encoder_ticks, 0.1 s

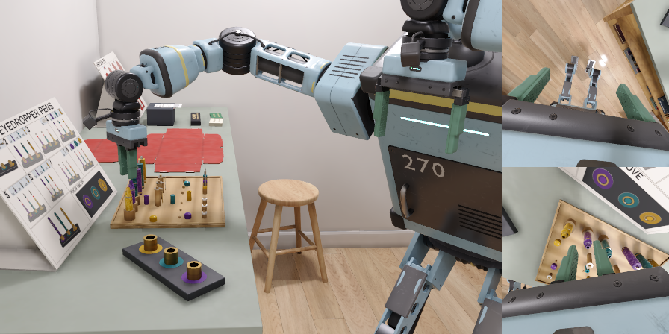R joints -11 111 21 74 113 -74 -6, 468 -627 115, 1 1 -100, -3 -100 -1, 26. L joints 149 21 -82 108 -57 98 -89, 363 41 326, 0 0 -100, 0 -100 0, 110. Torso joints 382. Base. Camera 1083 393 526, -68 -66 -32, -71 71 2
1920,3310,2282,2890,3329,1204,1974,26,3742,2288,1110,3279,1396,3159,1038,110,382,0,0,2048

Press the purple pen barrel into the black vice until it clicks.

1909,3299,2276,2898,3320,1221,1975,26,3742,2288,1110,3278,1396,3159,1038,110,382,0,0,2048
